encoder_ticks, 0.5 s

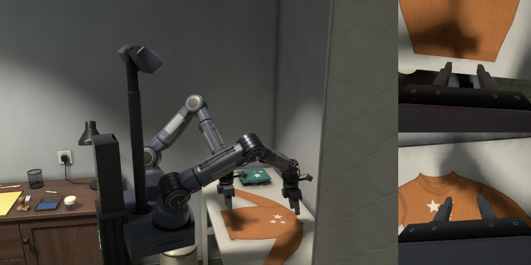R joints 2 61 10 65 -41 51 39, 649 -177 860, 18 -4 -98, -22 -97 -1, 51. L joints -26 51 16 108 -49 42 67, 369 -50 874, 7 -1 -100, -23 -97 0, 51. Torso joints 533. Base. Camera -303 -1446 1702, 34 89 -29, 93 -36 -3
2073,2738,2165,2792,1578,2633,2489,51,1747,2633,2234,3279,1487,2528,2809,51,533,0,0,2048

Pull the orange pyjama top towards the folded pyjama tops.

2098,2850,2158,2675,1594,2645,2455,45,1696,2812,2217,3156,1488,2512,2822,45,533,0,0,2048
